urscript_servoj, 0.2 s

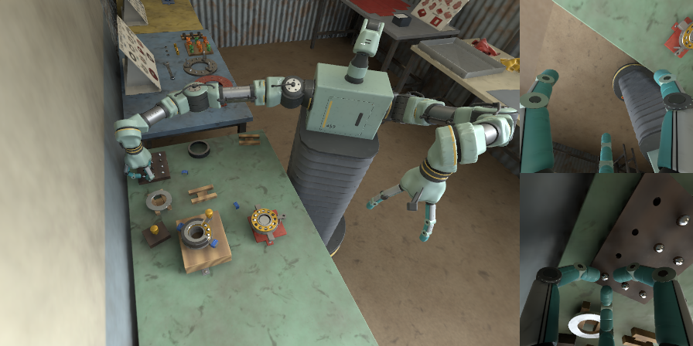R joints 63 81 -65 48 -123 103 -4, 341 -751 24, 0 1 -100, -48 88 1, 22, tips 0 -19 133, 16 10 132, -17 10 132. L joints 122 18 -101 68 -106 126 -84, 543 108 331, 0 0 -100, 0 -100 0, 142, tips 0 82 147, 71 -41 147, -71 -41 147. Torso joints 342. Base. Camera 1014 -247 928, -66 -4 -75, -15 99 7
servoj([1.0929, 1.4072, -1.1412, 0.8386, -2.1536, 1.7997, -0.0765]) # right
rq_move(215) # right
set_thumb([0.000, -0.019, 0.133]) # right
set_index([0.016, 0.010, 0.132]) # right
set_middle([-0.017, 0.010, 0.132]) # right
servoj([2.1332, 0.3126, -1.7544, 1.1874, -1.8538, 2.2043, -1.4745]) # left
rq_move(0) # left
set_thumb([0.000, 0.082, 0.147]) # left
set_index([0.071, -0.041, 0.147]) # left
set_middle([-0.071, -0.041, 0.147]) # left
set_torso([0.342])
set_base([0.000, 0.000, 0.0000])

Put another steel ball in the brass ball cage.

servoj([1.0736, 1.4041, -1.1393, 0.8352, -2.1385, 1.7741, -0.0646]) # right
rq_move(216) # right
set_base([0.000, 0.000, 0.0004])
